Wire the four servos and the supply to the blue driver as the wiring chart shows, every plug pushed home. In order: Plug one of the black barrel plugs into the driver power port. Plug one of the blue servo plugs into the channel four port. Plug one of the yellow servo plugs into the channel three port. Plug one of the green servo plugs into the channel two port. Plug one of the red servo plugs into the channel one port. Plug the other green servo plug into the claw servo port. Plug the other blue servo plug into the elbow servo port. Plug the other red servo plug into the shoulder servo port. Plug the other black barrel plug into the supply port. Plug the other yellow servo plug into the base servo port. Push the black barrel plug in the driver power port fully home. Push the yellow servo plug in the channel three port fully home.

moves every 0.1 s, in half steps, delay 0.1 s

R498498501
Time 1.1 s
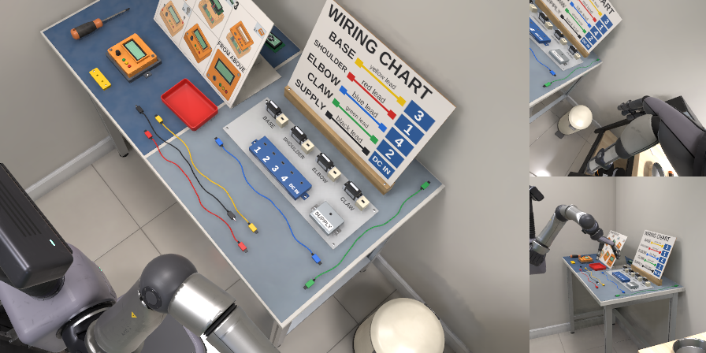C565 R545744266500600500582500557081t513490603i518589604m503590605r489590602e472694298

Rm500499500
Ri498500500m500484499r500491501
Ri496500500m500463488r500464495
Ri496500500m501452468r502446473
Ri497500500m502463463r502456456
Rm502483472r502479460
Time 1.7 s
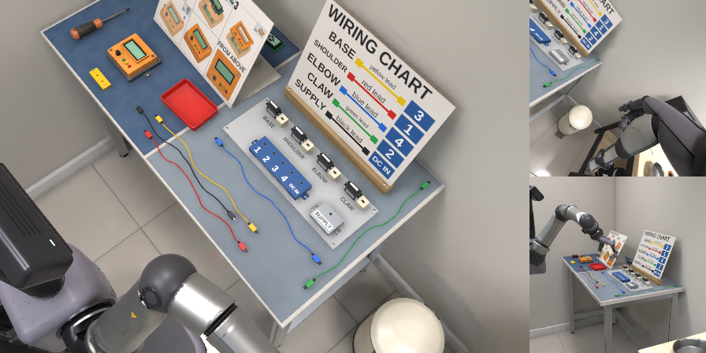C565 R545744266500600500582500557065t513490603i514589604m504545585r490544589e472694298

hold
Rm500499494
Rm500500496r500500497
R498492501
R498478501e500482500
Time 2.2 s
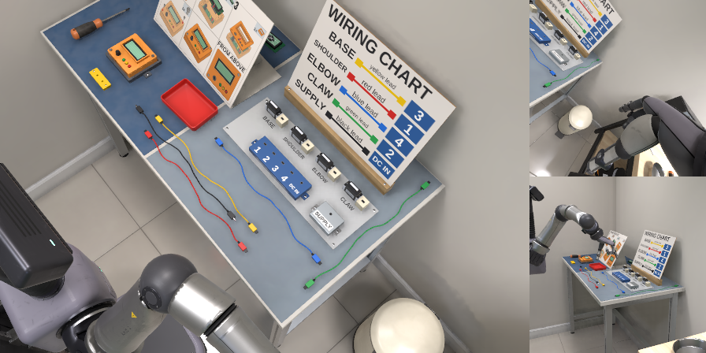C565 R545744266500600500582500557061t513489603i513589604m505536563r491534556e472694298

R498460501e500464500
R498446501e500450500
R498440501e501446498
R499440502e501446498
R499452502e502448499
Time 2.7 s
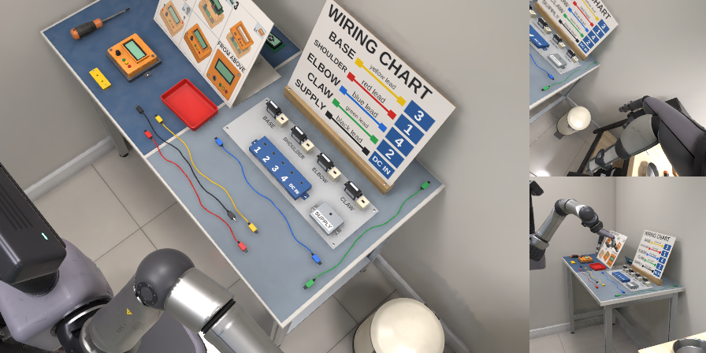C565 R545734266500600500582500557061t513489603i513589604m505537563r491534556e472687298

R498470501e502462501
hold
hold
hold
hold
B500500503
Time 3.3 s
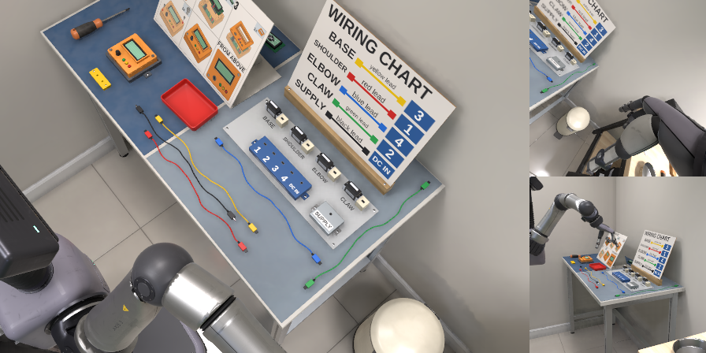C565 R545729266500600500582500557061t513489603i513589604m505537563r491534556e472680298

B500501509
B500501517
B500502525
B501503532
B501503538
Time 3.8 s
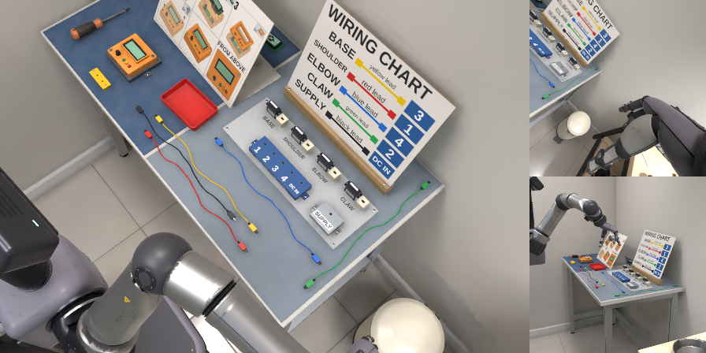C565 R547729275500600500578500562061t513489603i513589604m505537563r491534556e472680302

B500503545
B500504552
B501504558
B501505563
B500505567
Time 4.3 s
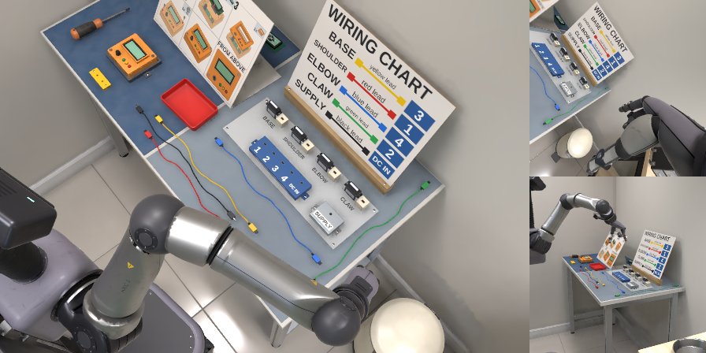C565 R548729307500600500565500576061t513489603i513589604m505537563r491534556e469680317

B500506571
B501506575
B501506578
B500506580
B500506581
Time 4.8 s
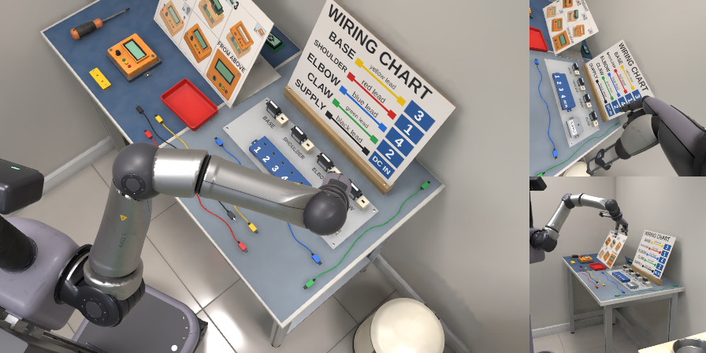C565 R540729347500600500543500590061t513489603i513589604m505537563r491534556e460680339

B501506582
B501506582
B500506581
B500506579
B501506577
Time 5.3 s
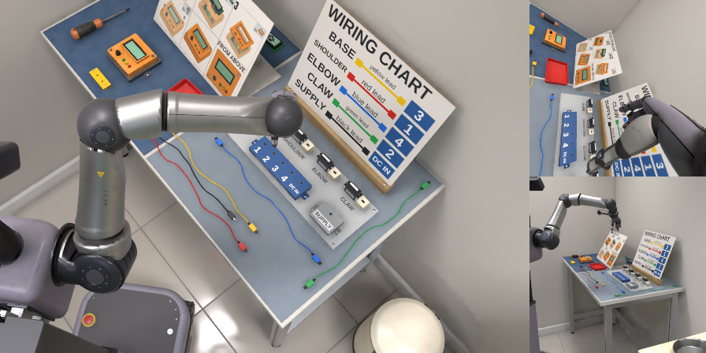C565 R513729395500600499510501599061t513489603i513589604m505537563r491534556e443680359

B501506575
B501505571
B500505566
B500505561
B501504556
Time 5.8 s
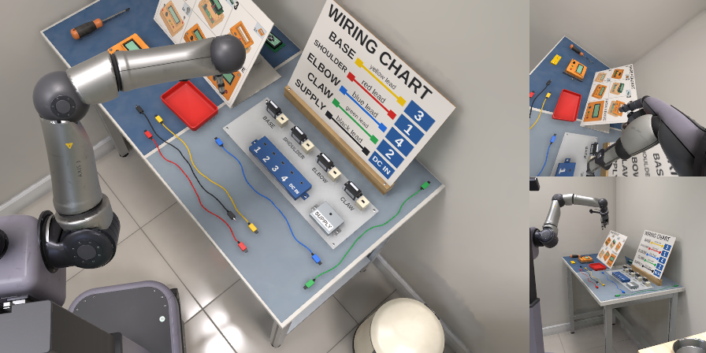C565 R482729425500600499483501599061t513489603i513589604m505537563r491534556e423680372

B501504551
B500504544
B500503537
B500502530
B500501523
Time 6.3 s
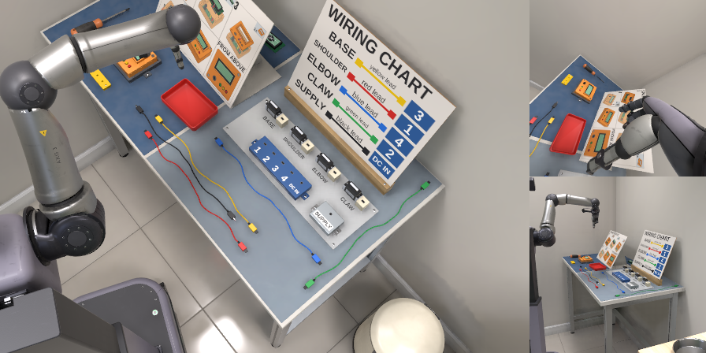C565 R458729439500600499466501594061t513489603i513589604m505537563r491534556e409680377

B500501515
B500501508
hold
hold
hold
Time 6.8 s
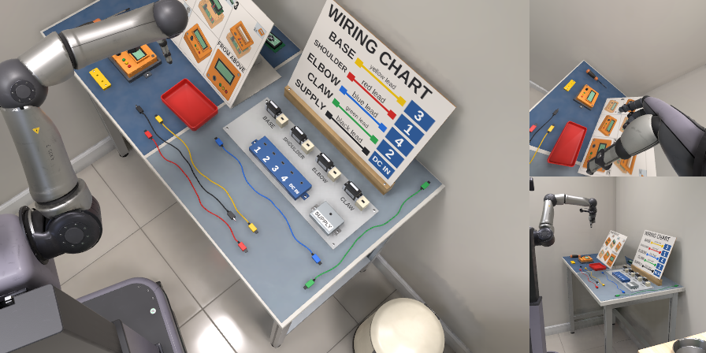C565 R452729442500600500462500593061t513489603i513589604m505537563r491534556e405680378

hold
hold
R496498499501498498500t500501500
R496496499504482493500t500509501i500492501
R494498498506464487500t500512501i500489501
R488510498509448484500t500515501i500487501
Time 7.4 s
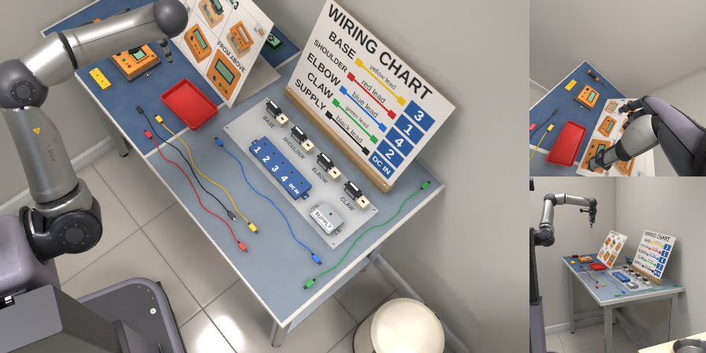C565 R452729442502600501457500590053t513494604i513584605m505537563r491534556e405680377

R483526501511442483500t500513500i500487500
R474546503516438482500t500513500i500487500
R469560505518438482500t500513500i500488500
R462574508519438485500t500512500i500488500
R458586508520438487500t500502500i500497500
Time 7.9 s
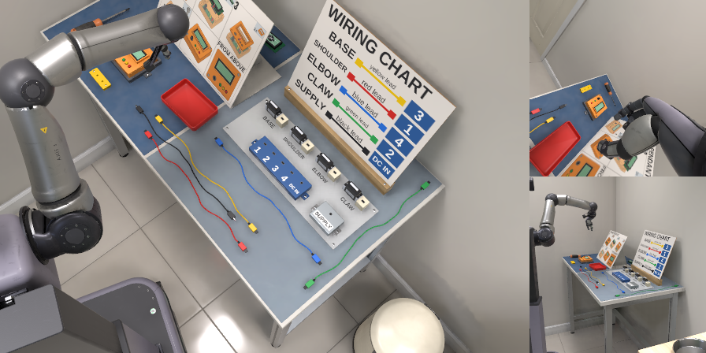C565 R448737443512598515422500563024t513514605i513564605m505537563r491534556e407679377

R455596510520438487500t501513497i501485497m500500498r500500498
R453602511522438490500t500503500i500497500m499500500r501500500
R450606512523436492500t500501500i499500500m500500501e533522531
R450608512525436495500t500511497i501490497m500500499r500500499
R452610513524438497500t500499500i500501500m501500500r499500500
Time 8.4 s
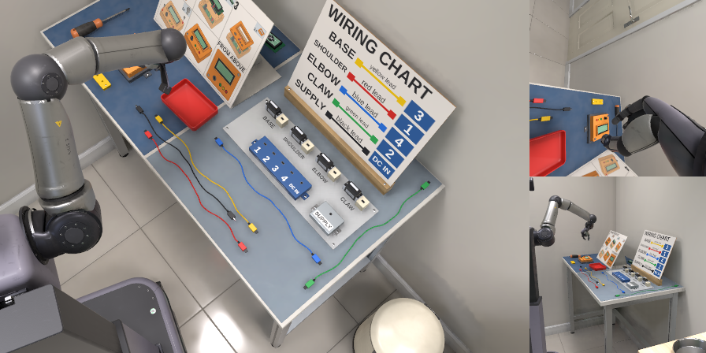C565 R438759446507593535402500520013t513521604i513557605m505536562r492534555e411683382

R453608511525438499500t500509498i501491498m500500499r499500499
R455604512525438501500t500494502i499507502m500500501r500500501
R457598512524438503500
R463592512525438507500
R468586509524438509500
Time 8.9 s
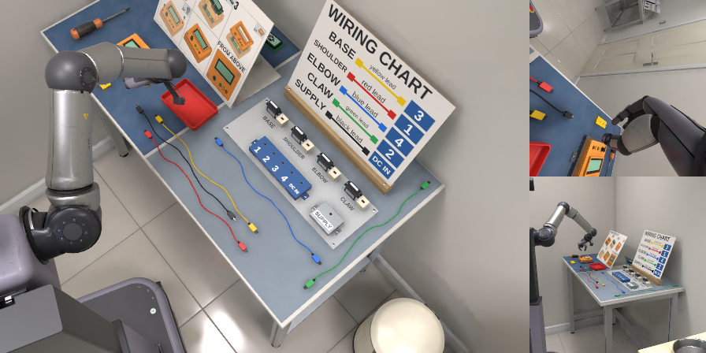C565 R428780450489586549402500478009t513524604i513555605m505536562r492534555e420693393

R475582507522438511500
R479578506520440510500
R484578504514458508500
R491578502
R494568498
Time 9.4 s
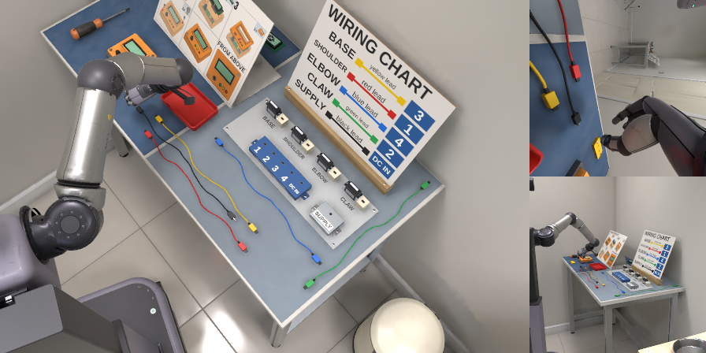C565 R422800452459576550423500437013t513522605i513557605m505536562r492534555e427712402

R499552498
R499530498
hold
hold
hold
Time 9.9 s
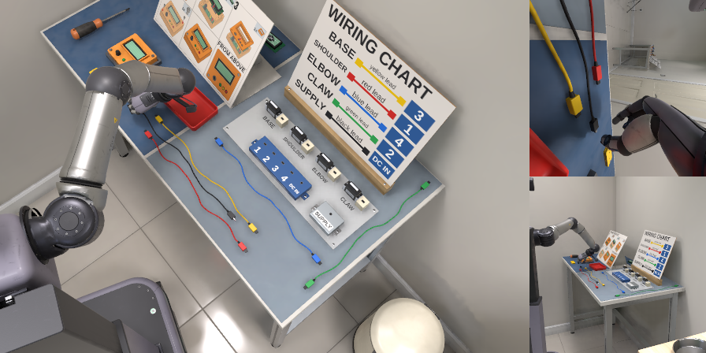C565 R421809452458576550423500436013t513521605i513557605m505536562r492534555e428721405

hold
hold
hold
R497496497
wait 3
R501510498
R500524500
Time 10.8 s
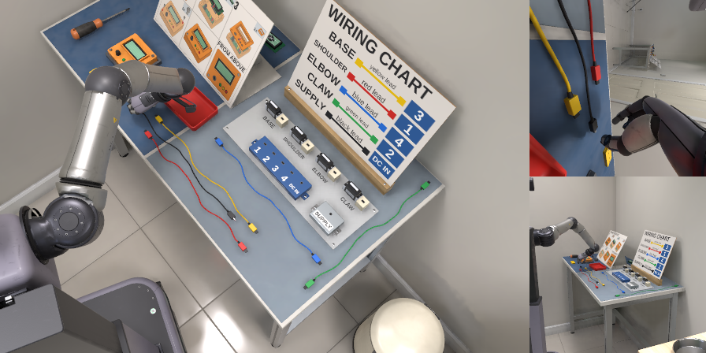C565 R421809452458576550423500436013t513521605i513557605m505536562r492534555e428720405

R500534500
R500536500502498499500
R501528498
R499518498
hold
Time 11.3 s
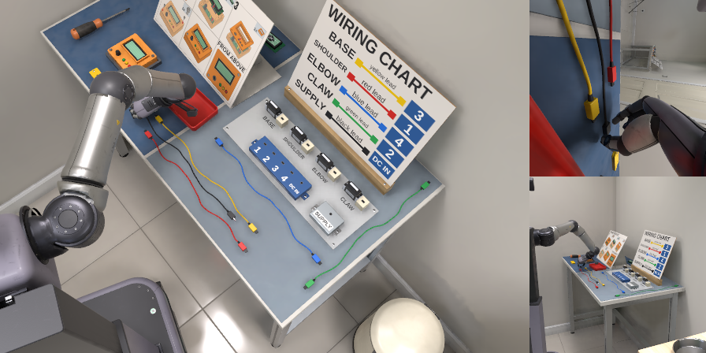C565 R421816452458575550424500435013t513521605i513557605m505536562r492534555e429726406

R499502498
hold
hold
R499500498
R499502498e509502498
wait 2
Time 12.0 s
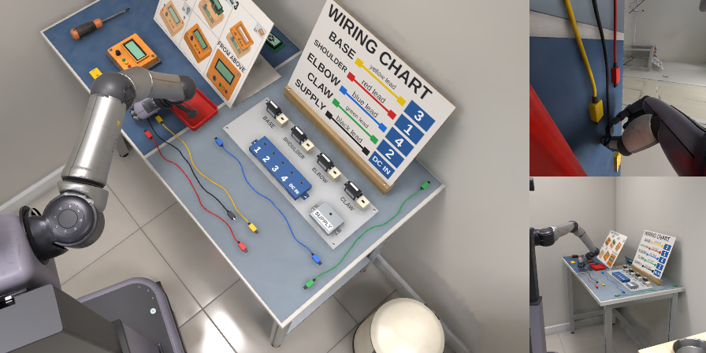C565 R421817452458575551424501435013t513521605i513557605m505536562r492534555e429727406

hold
Rt500499500i500501500
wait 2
R498498499t501504499i501497499
Rt501511498i501491498m500500498r500500498
Rt502517496i502485496m500500497
Rt502515496i502486496r500500497
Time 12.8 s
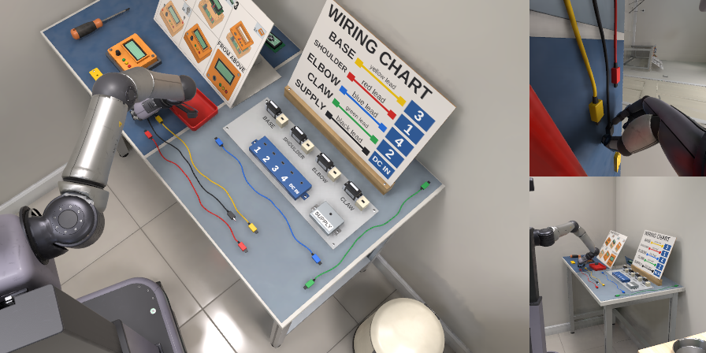C565 R421817452458575551424501435009t513524604i513555604m505536562r492534555e430727406

Rt501507498i501494498m500500497
Rt500502500i500498500m500500497r500500498
Rr500500498
Rt500504499i500497499m500500497r500500498
Ri501495499r500500498
Rt501505499m500500497r500500498
